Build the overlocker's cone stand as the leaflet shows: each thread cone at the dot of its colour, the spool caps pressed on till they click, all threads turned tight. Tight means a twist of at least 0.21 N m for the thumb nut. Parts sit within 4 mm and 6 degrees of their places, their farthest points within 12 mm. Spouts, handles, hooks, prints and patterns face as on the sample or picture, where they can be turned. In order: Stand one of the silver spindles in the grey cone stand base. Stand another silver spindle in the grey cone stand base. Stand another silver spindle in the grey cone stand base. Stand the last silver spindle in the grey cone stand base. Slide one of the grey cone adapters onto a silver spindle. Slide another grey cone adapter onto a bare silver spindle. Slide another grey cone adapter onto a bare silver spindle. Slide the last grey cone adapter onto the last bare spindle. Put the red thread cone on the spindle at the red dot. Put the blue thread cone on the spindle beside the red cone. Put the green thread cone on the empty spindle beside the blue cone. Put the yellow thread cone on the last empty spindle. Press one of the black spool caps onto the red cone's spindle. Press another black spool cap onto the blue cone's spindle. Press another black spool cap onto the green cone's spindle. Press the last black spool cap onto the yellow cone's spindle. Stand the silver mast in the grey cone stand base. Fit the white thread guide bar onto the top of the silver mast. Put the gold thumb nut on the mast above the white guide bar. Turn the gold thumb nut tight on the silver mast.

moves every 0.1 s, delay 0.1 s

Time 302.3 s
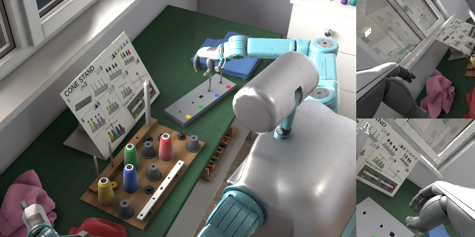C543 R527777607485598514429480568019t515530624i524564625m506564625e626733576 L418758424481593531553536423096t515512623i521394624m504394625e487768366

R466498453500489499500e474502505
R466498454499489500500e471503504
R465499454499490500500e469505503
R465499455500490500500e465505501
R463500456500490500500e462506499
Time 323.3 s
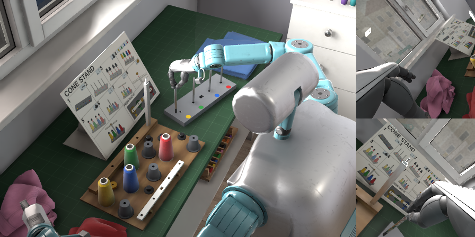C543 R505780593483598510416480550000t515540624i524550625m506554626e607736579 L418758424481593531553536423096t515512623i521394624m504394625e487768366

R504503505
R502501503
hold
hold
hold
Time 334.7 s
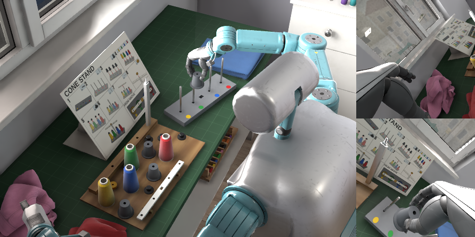C543 R525773603500600499425500567025t515525624i524565625m506566625e616730579 L418759424481593531553536423096t515512623i521394624m504394625e487768366

R519489553500513500500
R519492553500513500500
R519495553501513500500e492495501
R519499552501512500500
R517504547501509500500
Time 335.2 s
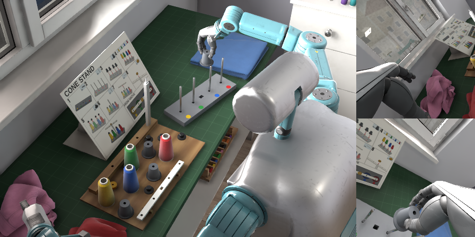C543 R535768630499600499443500582025t515525624i524565625m506566625e614728579 L418759424481593531553536423096t515512623i521394624m504394625e487768366

R514511538501507499500
R509514524
R504513513
R501508505
hold
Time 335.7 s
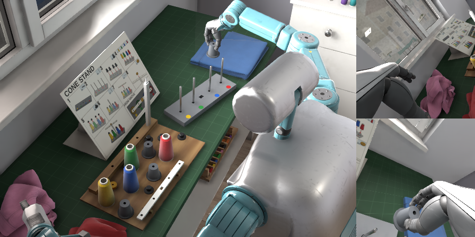C543 R541772647500600500452500587025t515525624i524565625m506566625e608729579 L418759424481593531553536423096t515512623i521394624m504394625e487768366

hold
hold
R506501499500500501500
R513502498
R518502497
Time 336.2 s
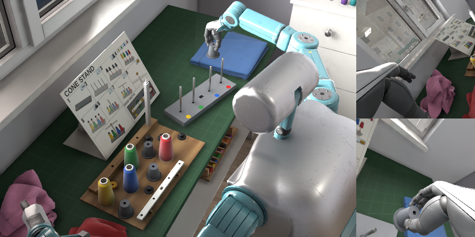C543 R542773647500600500452500587025t515525624i524565625m506566625e609730579 L418759424481593531553536423096t515512623i521394624m504394625e487768366

R520501497
R518502497499500501500
R515502498
R508504499
R503507499
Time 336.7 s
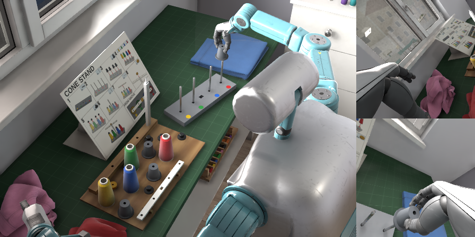C543 R551774646498600500452500588025t515525624i524565625m506566625e619730578 L418759424481593531553536423096t515512623i521394624m504394625e487768366

R500508500
R500507500
R500504500
R500502500
hold
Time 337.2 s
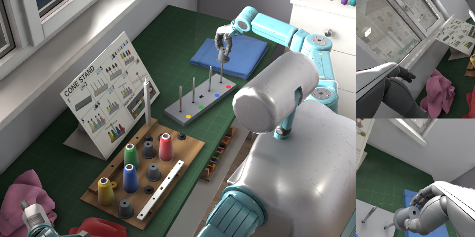C543 R551778645498600499452500587025t515525624i524565625m506566625e620731578 L418759424481593531553536423096t515512623i521394624m504394625e487768366

hold
R500509500
R499519499
R499530499
R499537499
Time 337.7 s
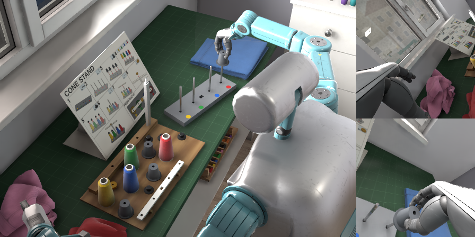C543 R551783645498600499452500588025t515525624i524565625m506566625e620732578 L418759424481593531553536423096t515512623i521394624m504394625e487768366

R500542499e496510500
R500543500
R500537500
R500529500t501514497i498494499m501494498
R500520500t500505499i499498499m500498499
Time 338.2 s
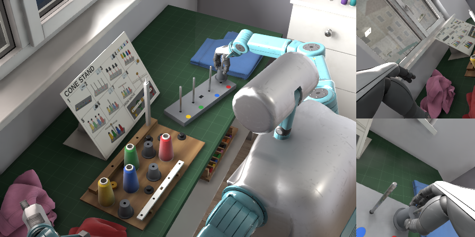C543 R551803645498600499452500587025t515525624i524565625m506566625e618738578 L418759424481593531553536423096t515512623i521394624m504394625e487768366

R500514500t500499500i500501500m500501500
R500508500t500499500
Rt500498500i500501500m500502500
Rt500498500i500502500m500502500
Rt500495500i500508500m500507500
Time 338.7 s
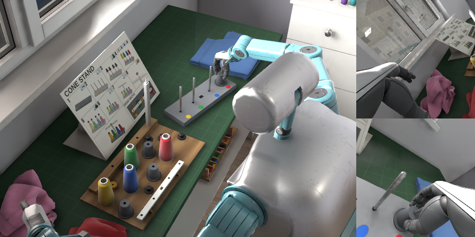C543 R551808645498600499452500588030t515523624i524567625m506568625e616741577 L418759424481593531553536423096t515512623i521394624m504394625e487768366

Rt500494500i500508500
R500494500t500497500
R500483500
R500467500
R500453500
